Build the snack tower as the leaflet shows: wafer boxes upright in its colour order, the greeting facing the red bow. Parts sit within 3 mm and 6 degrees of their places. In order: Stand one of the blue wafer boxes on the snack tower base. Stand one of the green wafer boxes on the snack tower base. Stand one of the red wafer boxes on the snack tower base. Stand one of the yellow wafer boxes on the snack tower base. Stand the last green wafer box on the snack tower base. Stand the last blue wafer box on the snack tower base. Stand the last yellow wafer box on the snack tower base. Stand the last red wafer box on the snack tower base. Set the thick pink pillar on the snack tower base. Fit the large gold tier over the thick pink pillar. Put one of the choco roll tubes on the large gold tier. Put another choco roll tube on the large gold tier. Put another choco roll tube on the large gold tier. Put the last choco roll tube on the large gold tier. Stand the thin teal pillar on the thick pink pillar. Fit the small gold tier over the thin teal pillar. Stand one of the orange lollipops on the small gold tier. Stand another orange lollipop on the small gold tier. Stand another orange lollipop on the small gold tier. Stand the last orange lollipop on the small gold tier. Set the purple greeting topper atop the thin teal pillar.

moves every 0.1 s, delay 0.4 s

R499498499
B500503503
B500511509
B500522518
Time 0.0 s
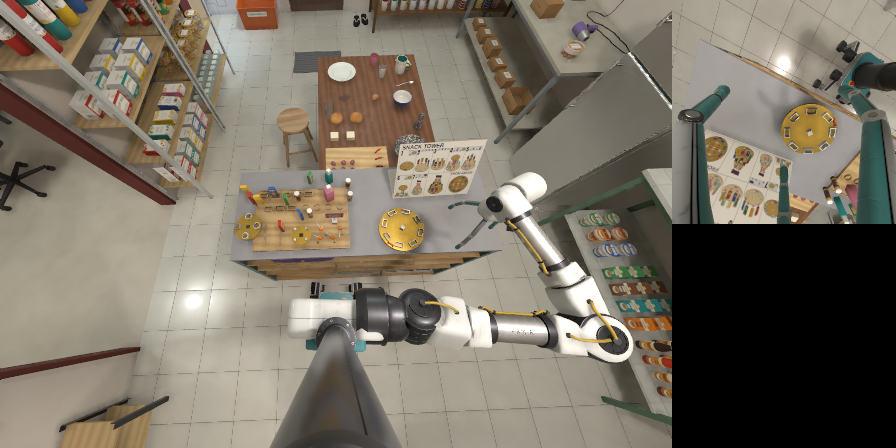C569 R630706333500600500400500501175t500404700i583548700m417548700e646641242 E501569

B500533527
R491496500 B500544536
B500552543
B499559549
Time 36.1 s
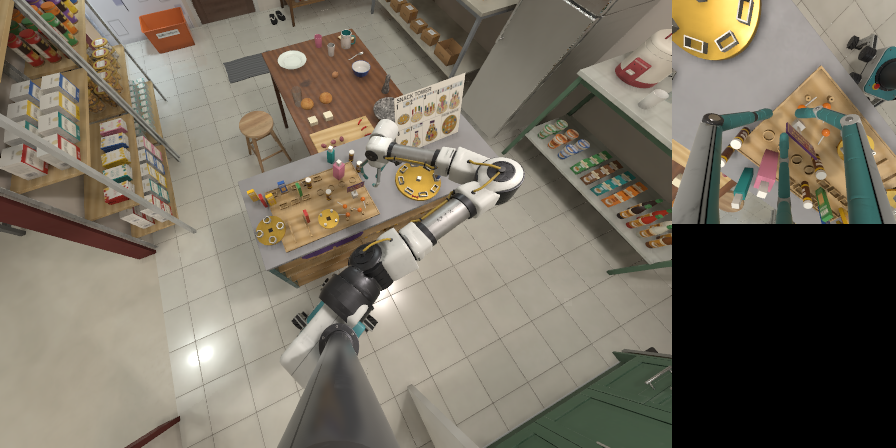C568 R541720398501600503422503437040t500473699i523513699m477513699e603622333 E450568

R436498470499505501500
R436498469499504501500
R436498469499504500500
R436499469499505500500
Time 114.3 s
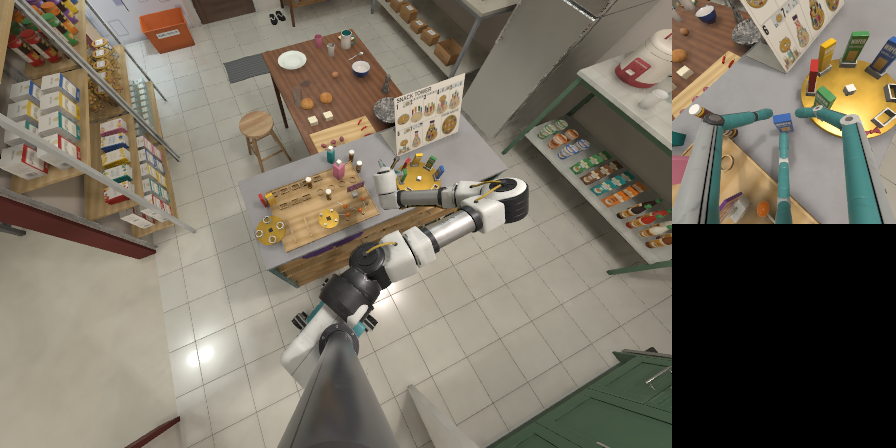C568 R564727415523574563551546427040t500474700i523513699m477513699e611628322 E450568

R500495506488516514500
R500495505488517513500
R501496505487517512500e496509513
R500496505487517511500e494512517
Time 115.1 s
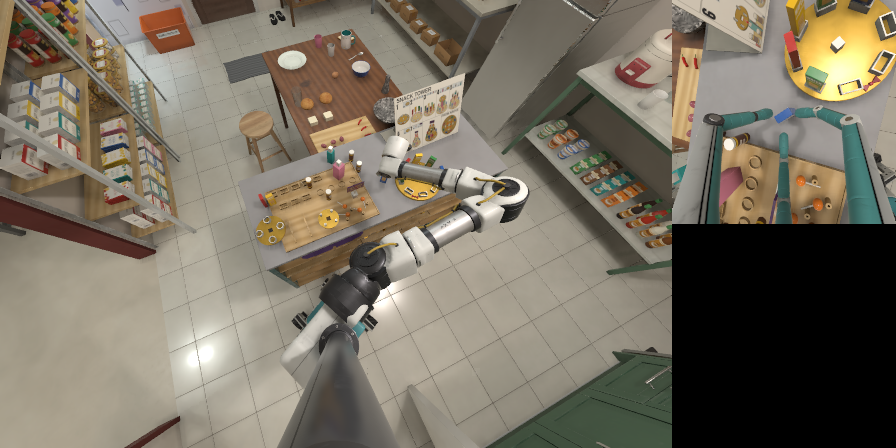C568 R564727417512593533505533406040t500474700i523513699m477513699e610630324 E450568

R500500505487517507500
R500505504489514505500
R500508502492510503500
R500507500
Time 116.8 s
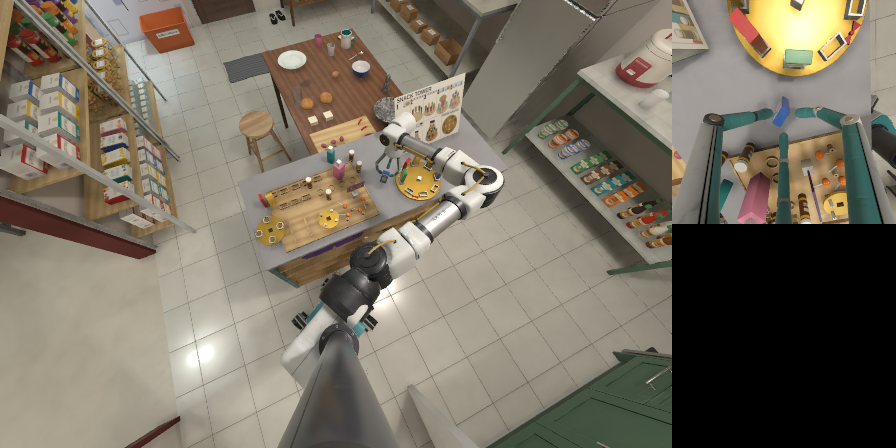C568 R564733419500600500464500407040t500474700i523513699m477513699e604637337 E450568

hold
Rt500503500i498499500m502499500
Rt500506500i496498500m504498500
Ri496498500m504498500
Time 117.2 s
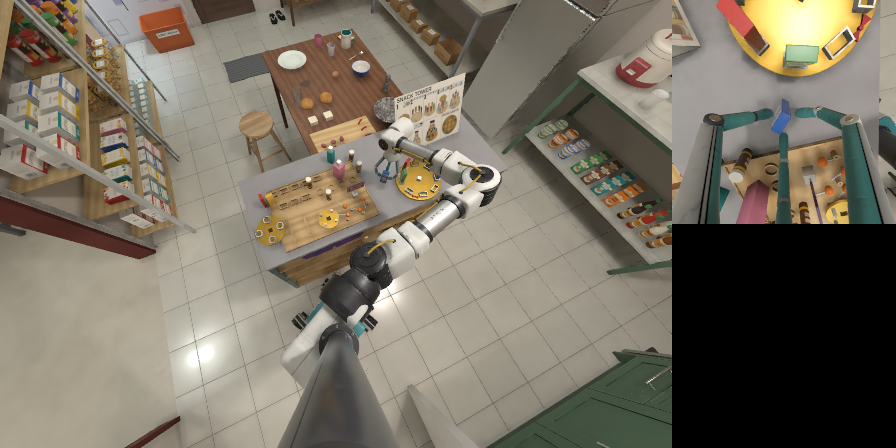C568 R564739419500600500464500407040t500474700i523513699m477513699e603638339 E450568

Rt500506500i496498500m504498500
Rt500506500i496498500m504498500
Rt500506500i496498500m504498500
Rt500501500i496498500m504498500
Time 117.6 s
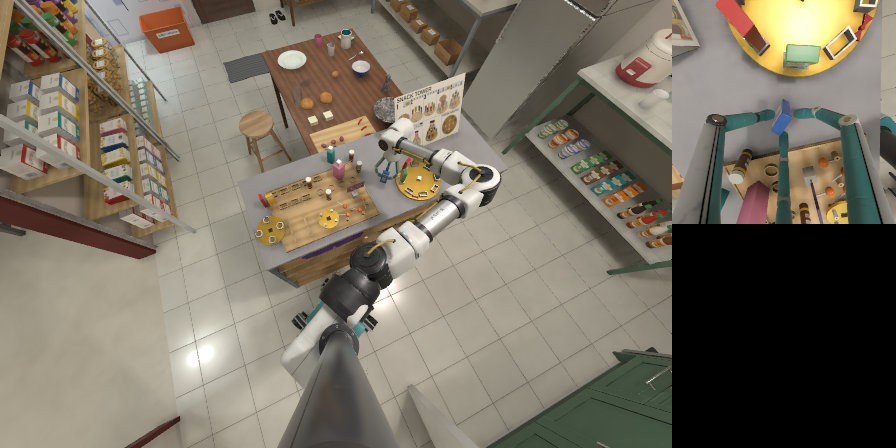C568 R564739419500600500464500407032t500478700i520511699m480511699e603638339 E450568

Ri496497500m499500500
Ri496497500
Rt500504499i499499499m502498499
Rt500508497i495496497m508495497
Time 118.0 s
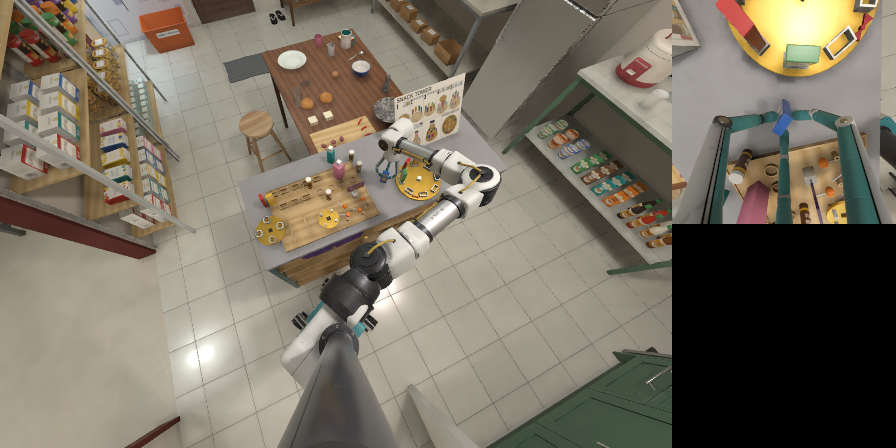C568 R564739419500600500464500407023t500484700i516510700m484510700e603638339 E450568

Rt500512496i490493496m513492496
Rt500513496i487490495m512491496
Ri490490496m508491497
Ri494490497m504491498
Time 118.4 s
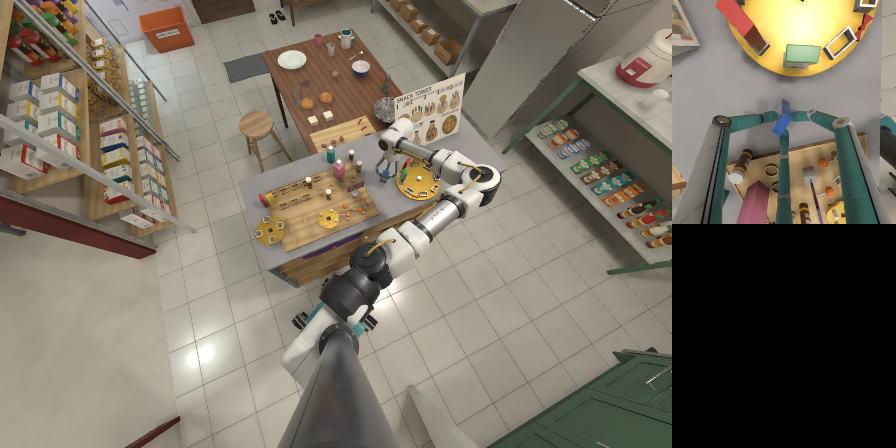C568 R564739419500600500464500407022t500483700i514509700m484510699e603638339 E450568

Ri492492496m508492496
hold
hold
R500488498i495492497m505492497
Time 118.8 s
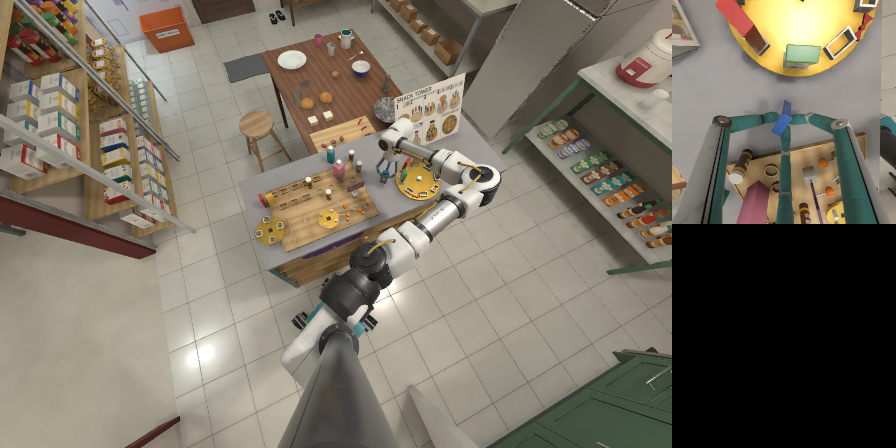C568 R564739419500600500464500407013t500484699i508508698m491508698e603638339 E450568

R500475498
R503459497500501500500
R507448494500502500500e507496489
R513442490500504500500e510496484
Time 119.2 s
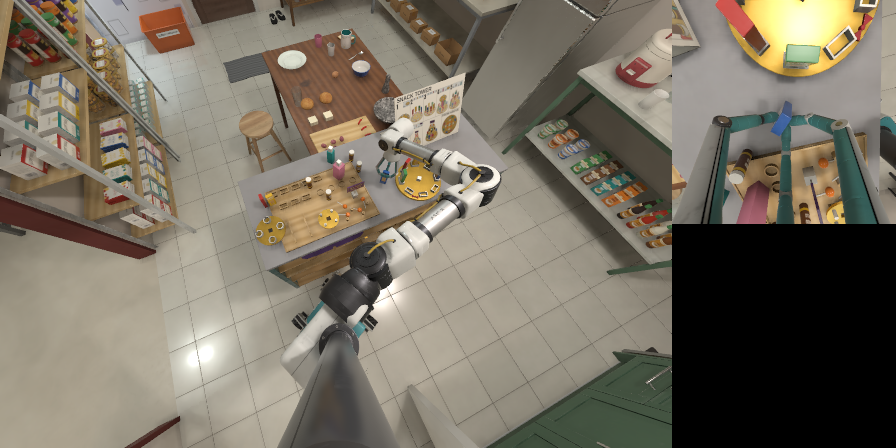C568 R564739419500600500464500407011t500484699i506508697m493508697e603638339 E450568

R520442486501506500500i496491498
R531449480501509499500
R539457475501511499500
R546470471502513499500i494492497m506492497
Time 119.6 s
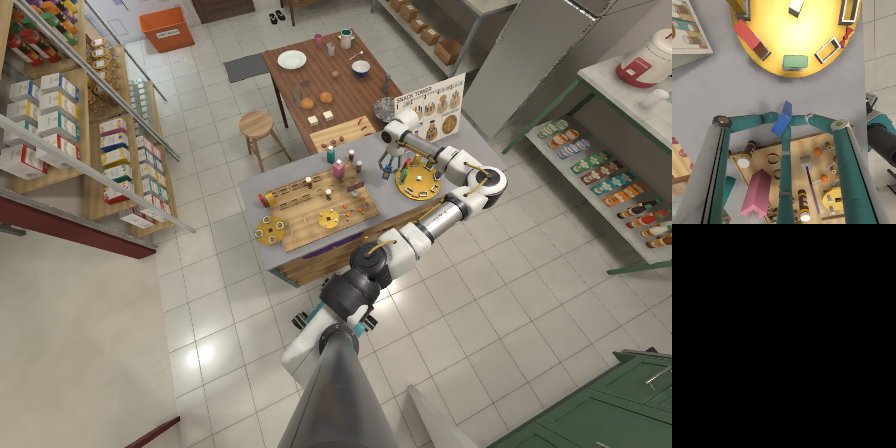C568 R565726418500600500463500407011t500484699i506508697m493508697e605636336 E450568

R550484469502515500500
R548505470502514500500e514495462
R542524474501513500500e511501469
R530541481501509500500e507506483
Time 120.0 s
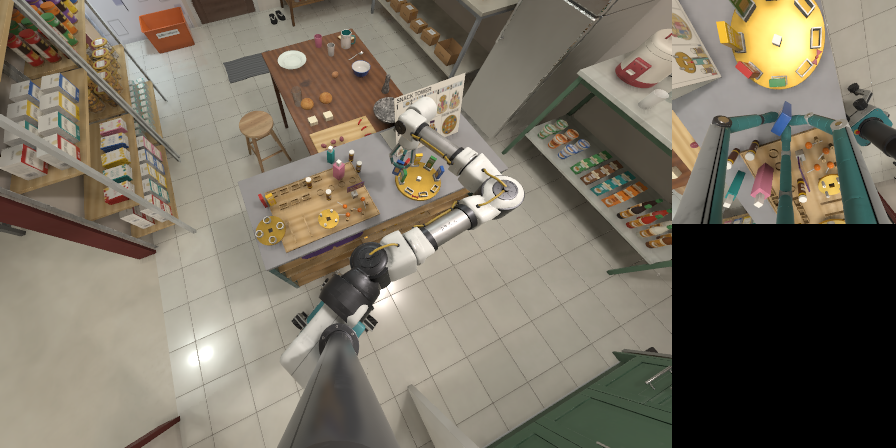C568 R576710412501600502453502412011t500484699i506508698m493508697e610633326 E450568

R519549488e504509493
R509545493500503499500
R503536496
R500521498
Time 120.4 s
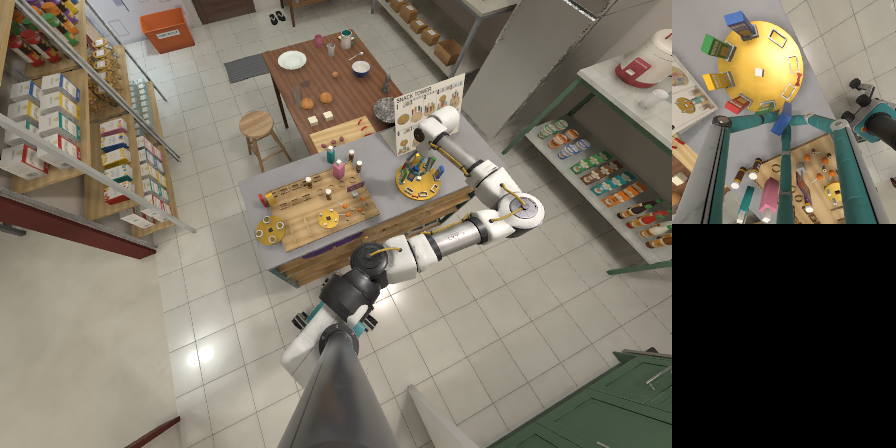C568 R591712404501600504440504420011t500484699i506508697m493508697e615630312 E450568

hold
hold
R499499499501500500500
hold
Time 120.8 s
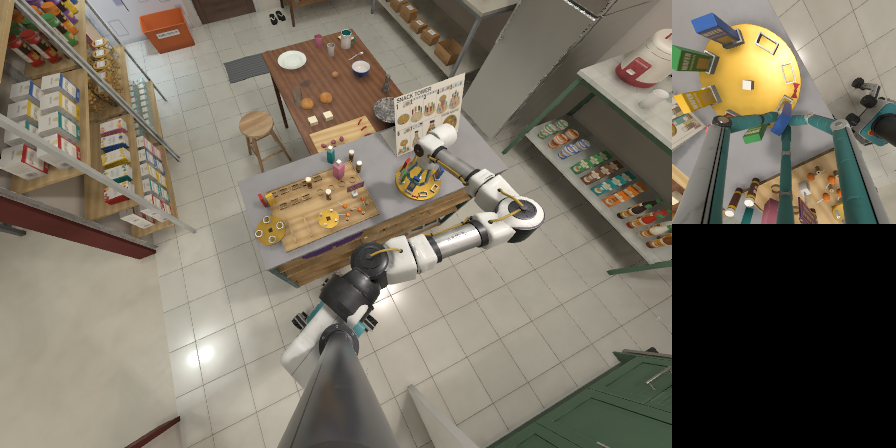C568 R595727401502600504437504423011t500484699i506508697m493508697e616632310 E450568

hold
hold
hold
R498498500
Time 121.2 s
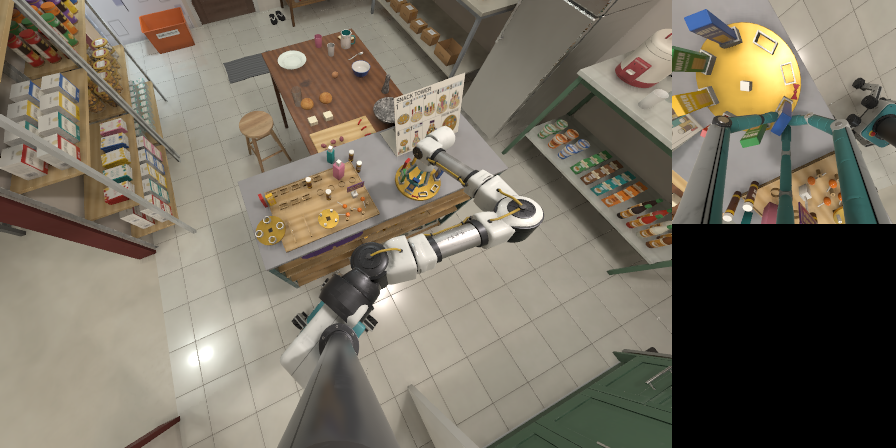C568 R595728401502600504437504423011t500484699i506508697m493508697e616632310 E450568

hold
R498499500
R498499500
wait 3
R498501499501499498500
